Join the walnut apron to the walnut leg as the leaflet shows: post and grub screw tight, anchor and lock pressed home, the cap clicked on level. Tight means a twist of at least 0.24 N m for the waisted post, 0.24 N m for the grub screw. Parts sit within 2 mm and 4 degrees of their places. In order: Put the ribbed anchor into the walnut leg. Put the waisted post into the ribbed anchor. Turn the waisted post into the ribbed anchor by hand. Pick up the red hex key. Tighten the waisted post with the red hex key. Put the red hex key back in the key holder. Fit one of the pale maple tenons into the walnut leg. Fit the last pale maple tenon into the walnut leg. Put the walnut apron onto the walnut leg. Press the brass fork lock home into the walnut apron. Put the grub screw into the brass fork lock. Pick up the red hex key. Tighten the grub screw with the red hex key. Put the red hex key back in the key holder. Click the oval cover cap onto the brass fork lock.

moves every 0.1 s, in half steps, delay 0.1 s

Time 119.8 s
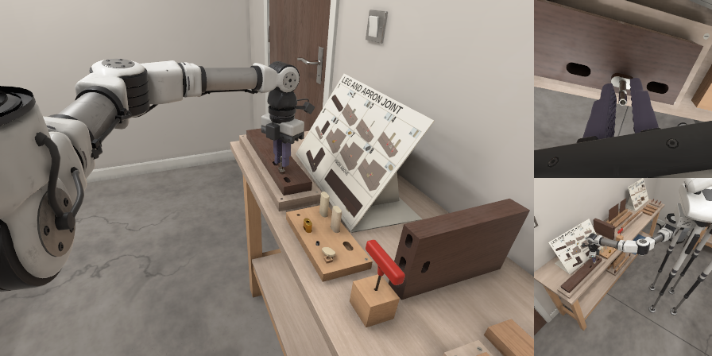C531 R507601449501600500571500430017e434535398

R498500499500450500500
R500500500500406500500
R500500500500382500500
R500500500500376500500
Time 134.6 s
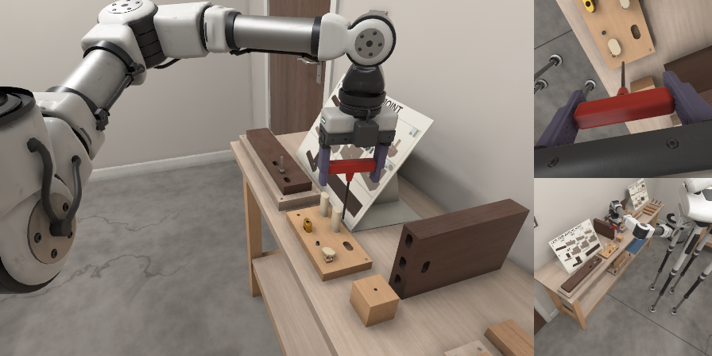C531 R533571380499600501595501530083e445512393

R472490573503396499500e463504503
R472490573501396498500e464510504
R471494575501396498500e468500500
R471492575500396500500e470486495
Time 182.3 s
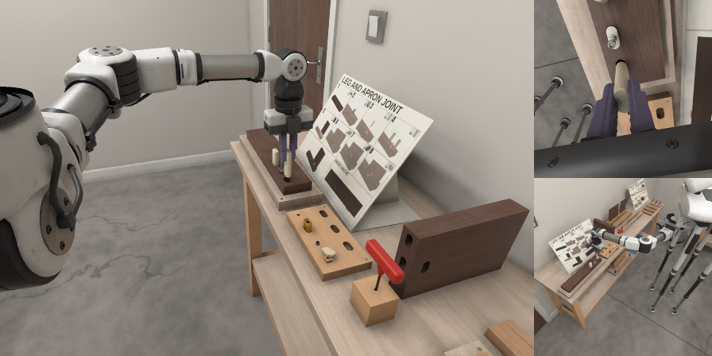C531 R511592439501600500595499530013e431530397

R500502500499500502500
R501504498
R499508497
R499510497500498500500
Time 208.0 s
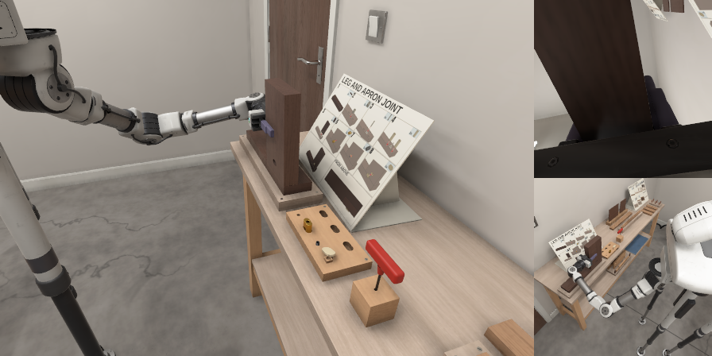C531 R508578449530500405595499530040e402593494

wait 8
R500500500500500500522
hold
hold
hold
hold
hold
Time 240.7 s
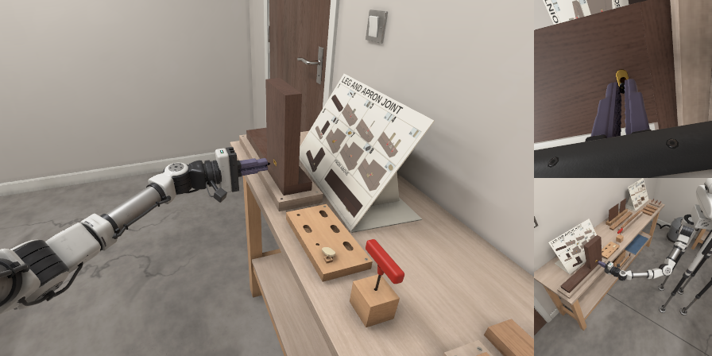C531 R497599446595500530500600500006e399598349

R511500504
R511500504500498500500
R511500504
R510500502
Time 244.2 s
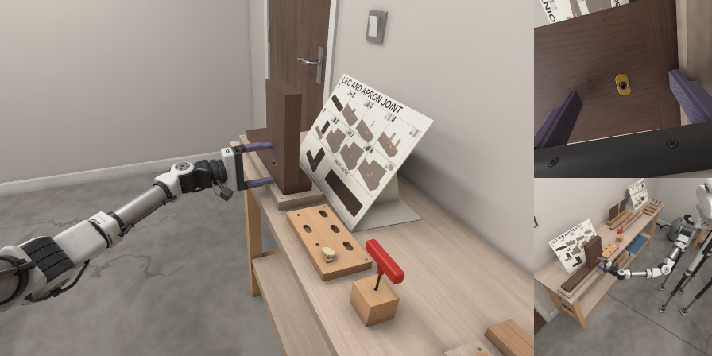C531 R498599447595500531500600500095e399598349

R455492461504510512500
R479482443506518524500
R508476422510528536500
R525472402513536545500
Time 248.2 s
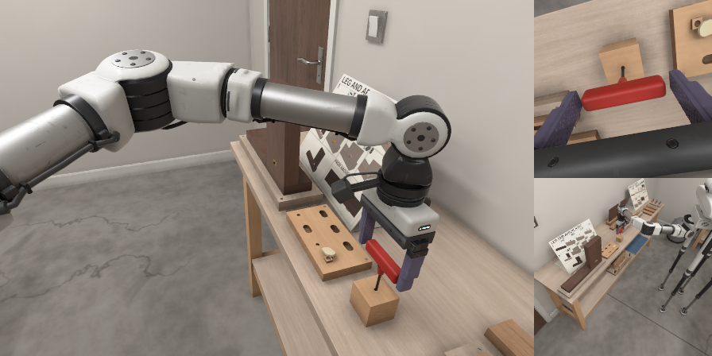C531 R544594348499600500471500596095e457526362

R499528497
R501514498
R500504500
hold
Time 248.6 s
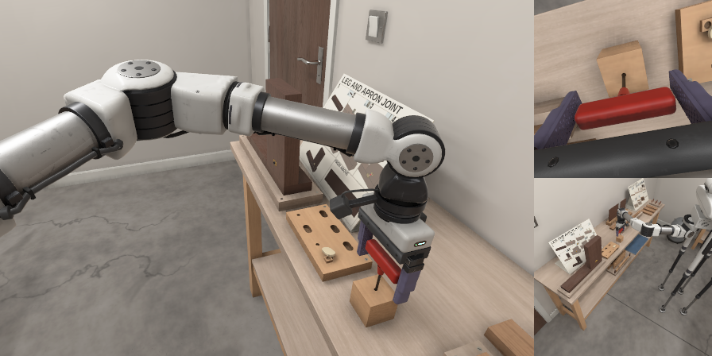C531 R544599348499600500471500596095e457529362

hold
R500500500500500500475
hold
hold
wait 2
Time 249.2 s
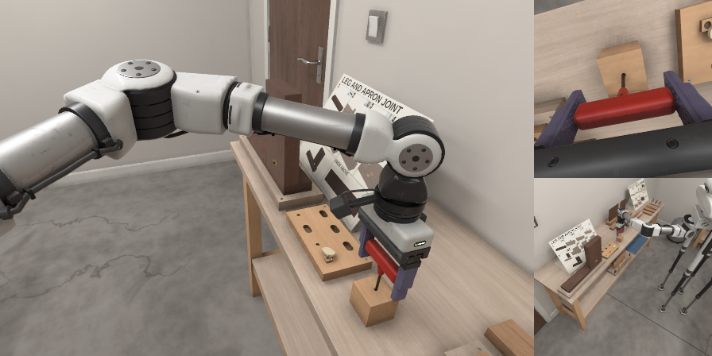C531 R544599348499600500471500596083e457529362

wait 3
R500488500
R500472500
R499446502
R501426503500498500500
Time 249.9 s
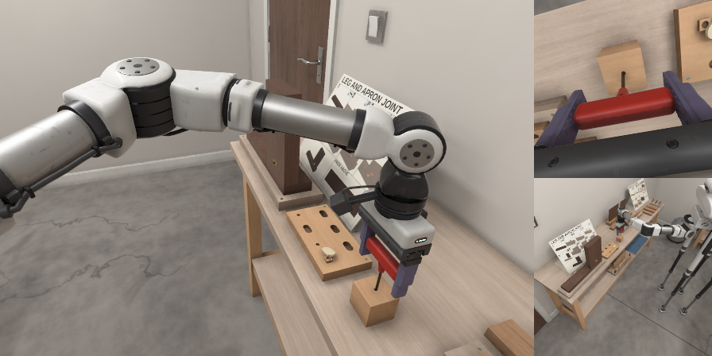C531 R544597348499600500471500596083e457528362

R495418507498490499500
R487422512496478494500
R469448525490458486500
R454474536484438479500e402504538
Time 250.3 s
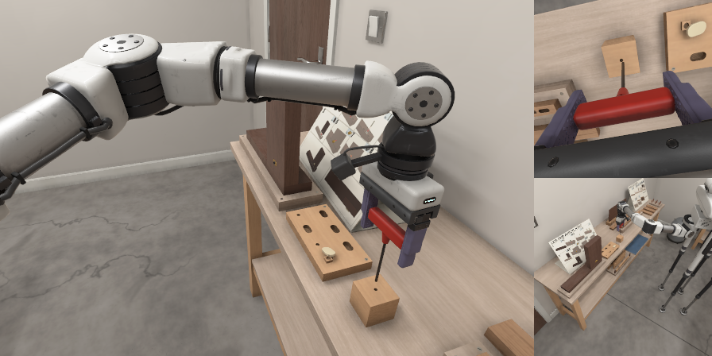C531 R543579350502600498460503592083e450519363

R442492546474420477500e377520541
R435500552466412476500
R431502553459410478500
R431500553457410479500
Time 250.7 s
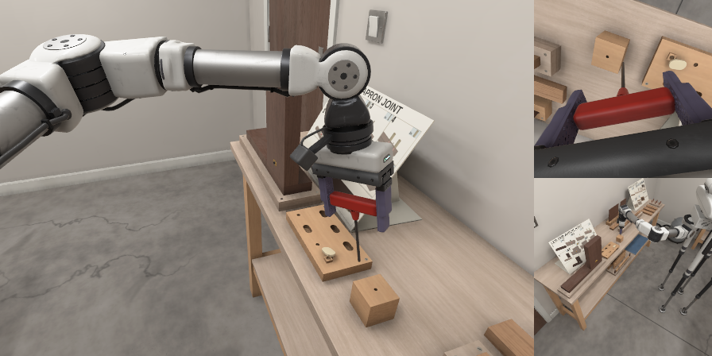C531 R532578358520597488423523560083e430523369

R430500555451412483500
R432500555443416487500
R434502556438420489500
R435504559438422489500
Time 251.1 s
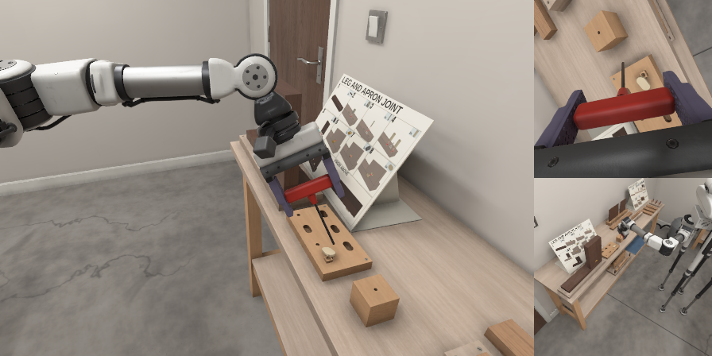C531 R515578371547584475412544483083e396534369

R437506564438422489500
R442510568436420488500
R448518574439420487500
R452522580440420483500
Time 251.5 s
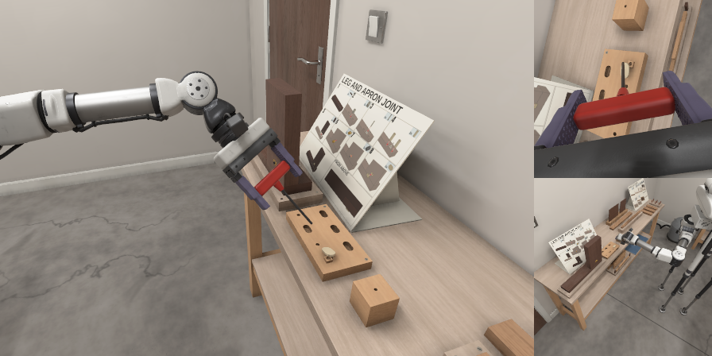C531 R502580384570566474445528422083e377545363

R455524584440422479500
R456526586436424476500e447566458
R456526586434430471500
R455526585430436465500
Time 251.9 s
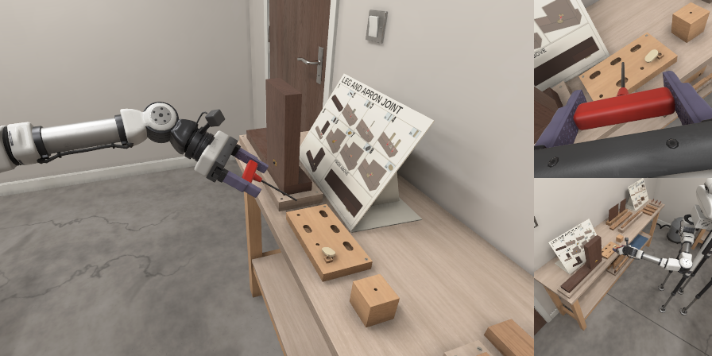C531 R494584400587549491492496400083e368554356

R454524587428442460500
R454524587427446455500
R453524585428454453500
R455524584431462450500
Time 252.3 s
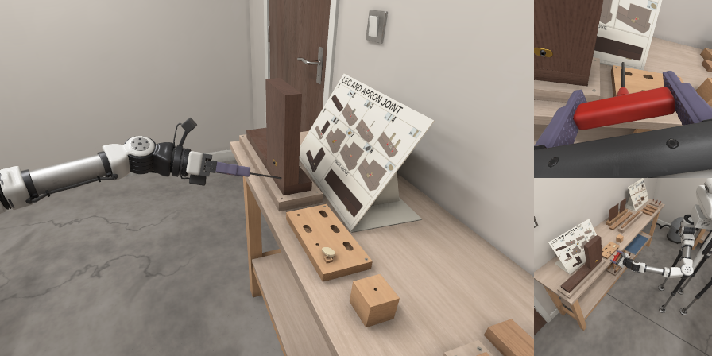C531 R483590420597519516524438425083e364576345

R466522583445472458500e538578480
R479522578464482471500
R490514558482490485500
R499508536493496495500
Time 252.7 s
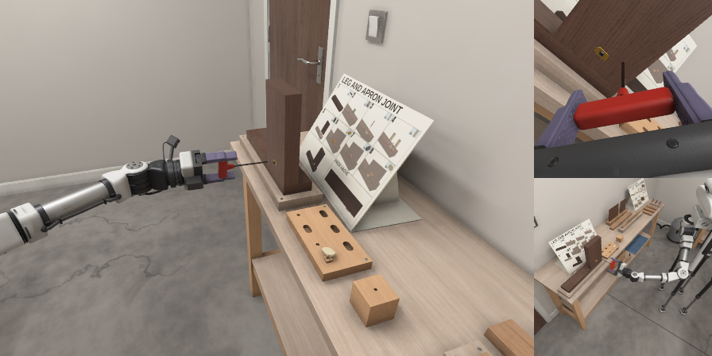C531 R476594435596501529515413454083e370587343

R502502518
hold
hold
hold
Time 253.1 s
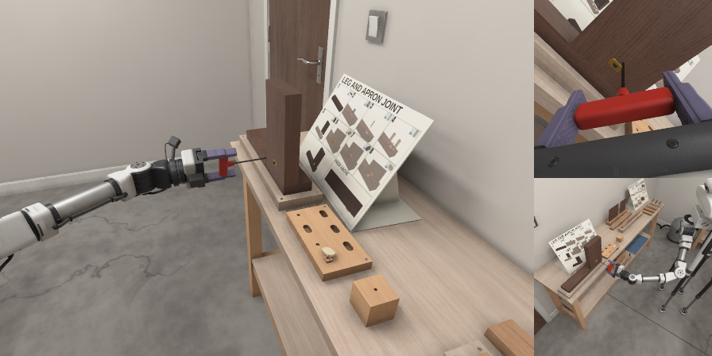C531 R476595440595500531514411457083e373587346

hold
R502502501
R504504501
R506504500
R506506500
R506506500
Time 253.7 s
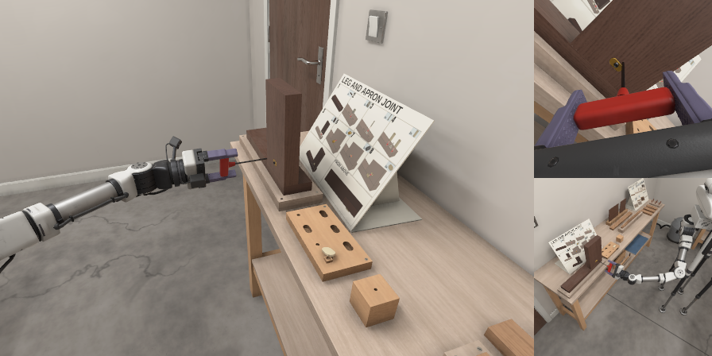C531 R477596440595500531514411457083e374587346

R506508502
R507508503
R508508501
R508508501
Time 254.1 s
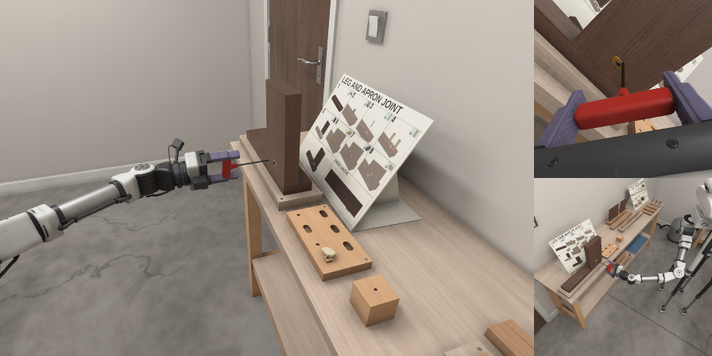C531 R478597441595500530514411456083e376588346

R506510500
R506508500
R508508501
R507506503
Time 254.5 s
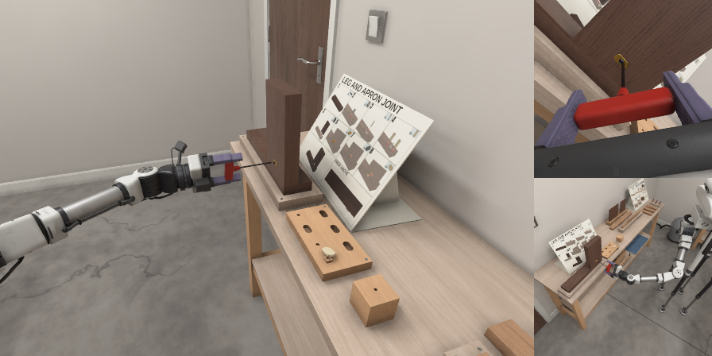C531 R480599441595500531514411457083e377589347

R507504503
R505500504
R505498504
R507498505
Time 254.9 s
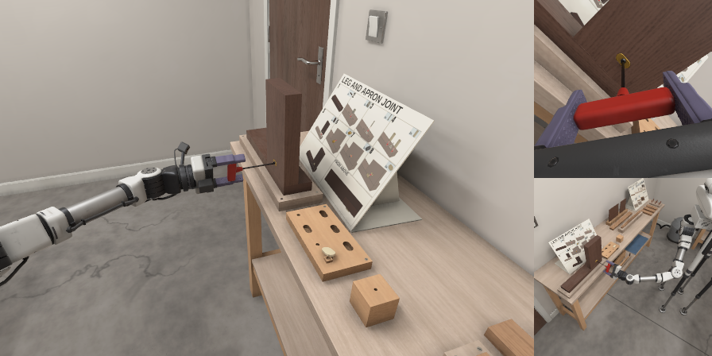C531 R481600441595500531514411457083e378589347

R507498503
R507500503
R506500502
R506500502
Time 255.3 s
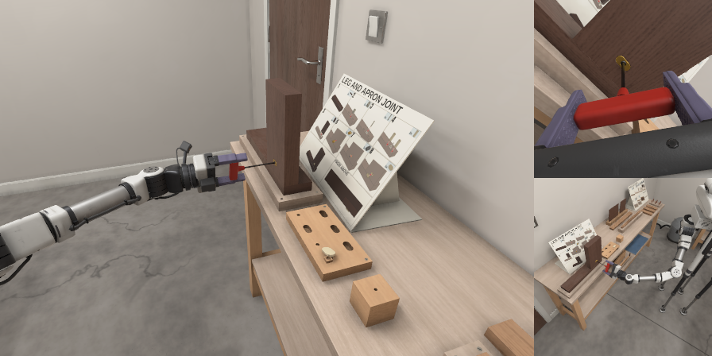C531 R482600442595500530514411456083e379589348

R500500500
hold
hold
hold
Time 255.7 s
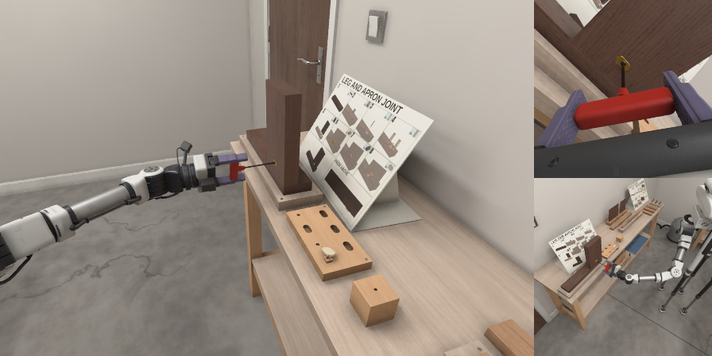C531 R482600442595500530514411456083e379589348

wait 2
R500500500508500501500
R502500501523502507500
R502500501535502509500
R504500501539500511500
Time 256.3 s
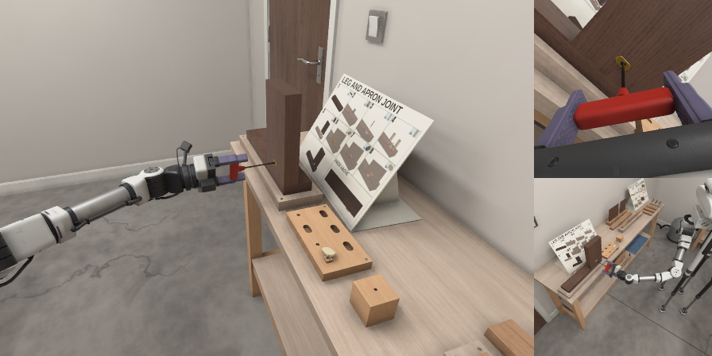C531 R482600442595500530515415450083e380590348

R504500500537500510500
R504500500536500512500
R504500500539498511500
R503500499539498511500
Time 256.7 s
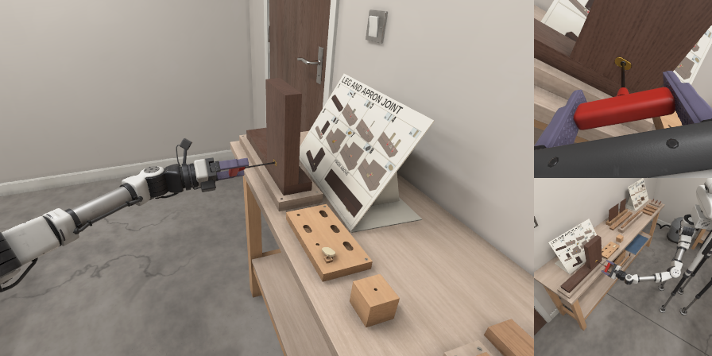C531 R482600442596500530522433429083e381592347

R504500501537500510500
R504500501536500512500
R502500501538500512500
R503500499539498511500
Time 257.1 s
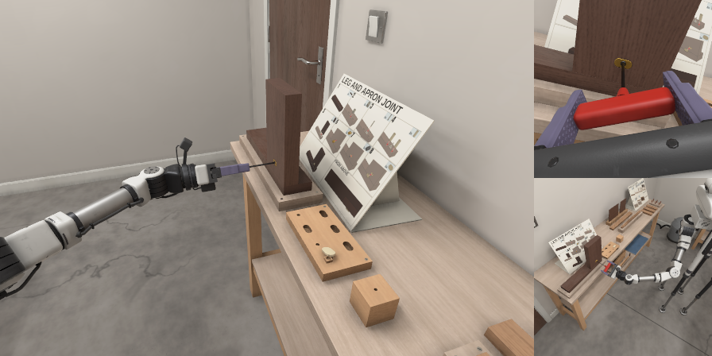C531 R482600442595500530527460413083e383594346

R503500499537500510500
R504500501537500510500
R504500501538500512500
R502500501539498511500
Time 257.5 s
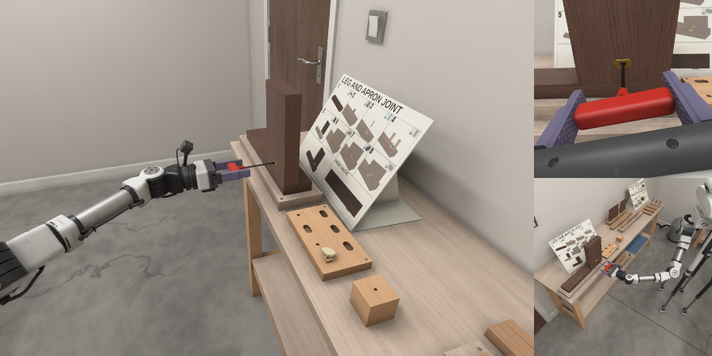C531 R482600442596499530529487405083e384596345

R503500499529498509500
R502500501514500503500
hold
R502500501500500500500
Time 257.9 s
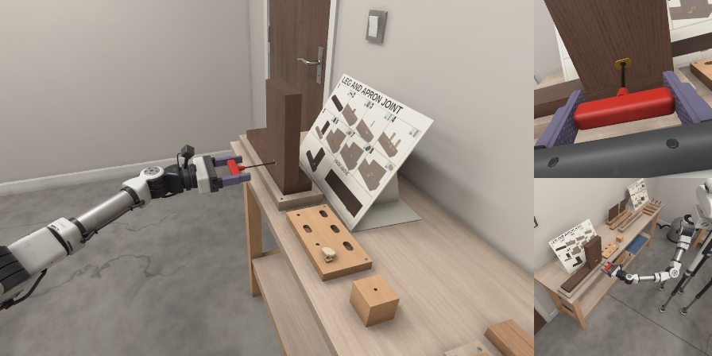C531 R482600442595499530530505405083e385597344

hold
hold
R502500501543498512500
R502500501586498527500
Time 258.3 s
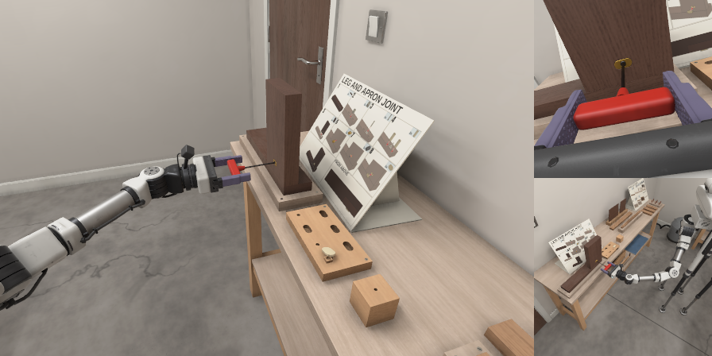C531 R482600442595499530530508405083e385598344

R504500501607498533500
R504500501609498533500
R502500501607498533500
R502500501607498533500
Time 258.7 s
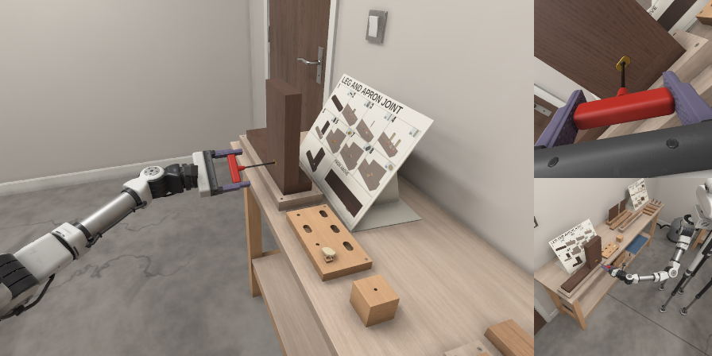C531 R482600442595500530520576439083e389602342

R502500501609498533500
R502500501610498531500
R502502501608498531500
R502500501607500533500
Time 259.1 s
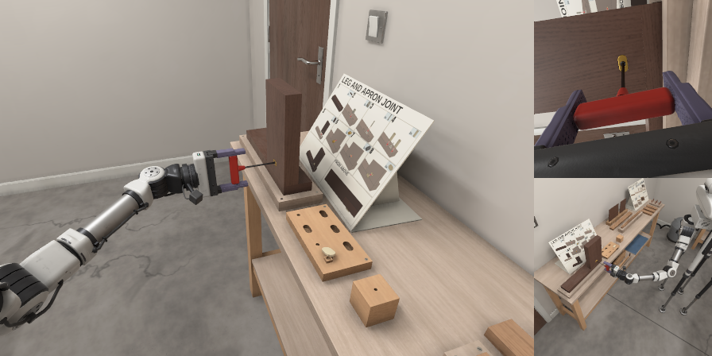C531 R483600442595499530500600501083e392605340

R502500501609498533500
R502500501609498533500
R502500501607500533500
R501500503607500533500
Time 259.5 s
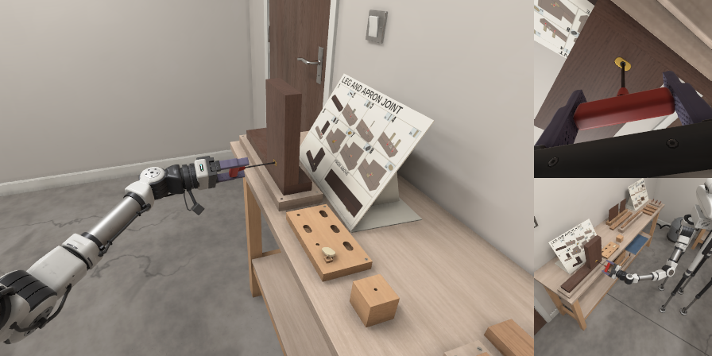C531 R483600442595499531476560577083e396608339

R501500503607500533500
R502500501609498533500
R502500501609498533500
R502500501607500533500
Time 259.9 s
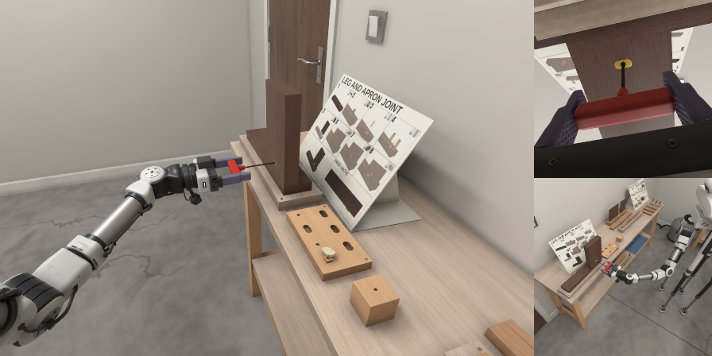C531 R483600442595499530470492595083e399608339

R501500503607500533500
R502500501607500533500
R502500501607498533500
R502500501597498531500
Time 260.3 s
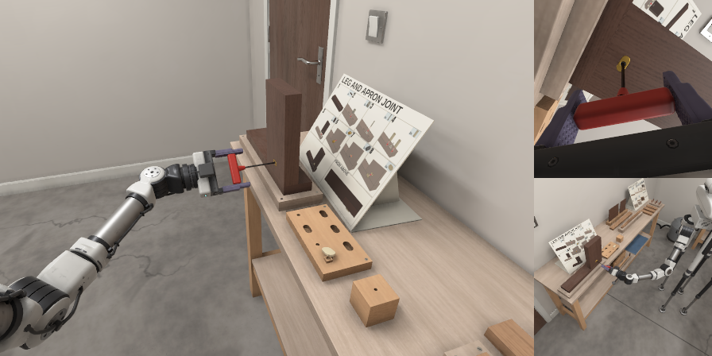C531 R483600442595499530481422560083e401609338

R494502500548500514500
R488502498493500497500
R488502498452500486500
R494500498431500480500
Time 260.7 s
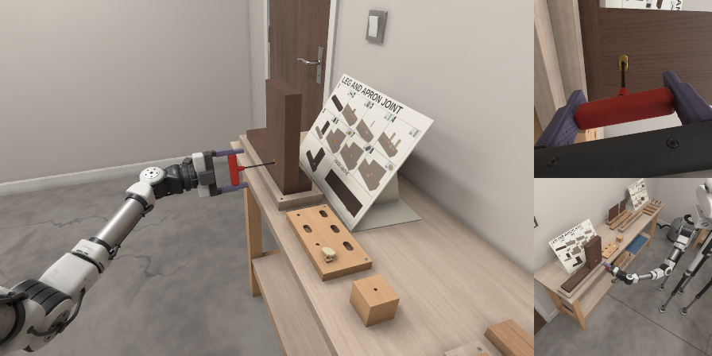C531 R481600442595499530489406532083e401610337

R498498499412500473500
R500500500400500470500
R500498500393502467500
R501498498391502467500e485492505
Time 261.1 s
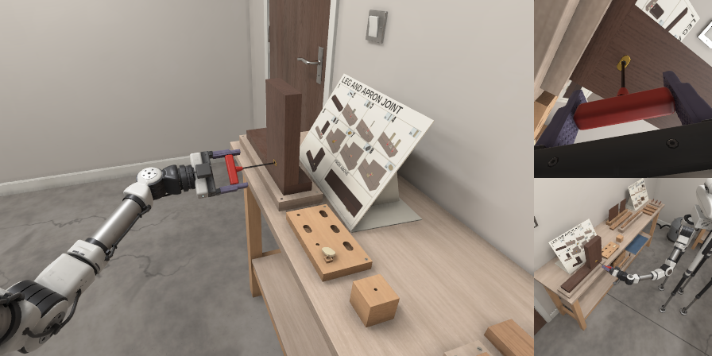C531 R481600442595499530475439576083e400610337

R501500498391500467500
R500500500393500467500
R500500500391500465500
R500500500391500467500
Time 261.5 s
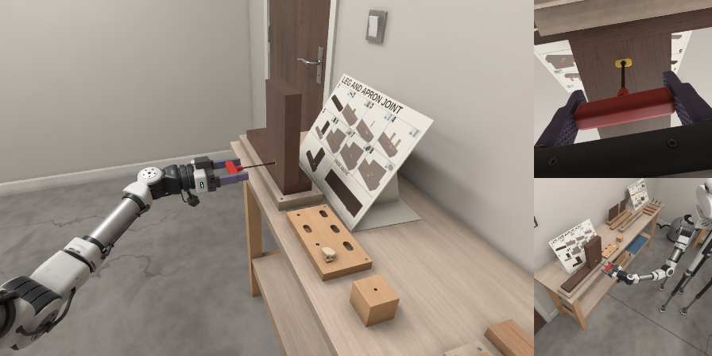C531 R481600441595499530471527592083e397608338

R501500498391500467500
R500498500391500467500
R500498500391500467500e480488507
R500498500391502467500
